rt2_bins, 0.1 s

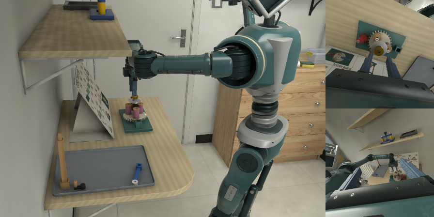R 355 -271 572, 27 96 -7, 95 -28 -12, 110. L 554 150 168, 1 -2 -100, -80 60 -2, 38. Base. Camera -305 1224 729, 49 -76 -43, -83 -56 4

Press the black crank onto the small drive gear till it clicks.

0 128 128 128 128 128 128 0 125 138 129 124 125 139 166 128 128 128
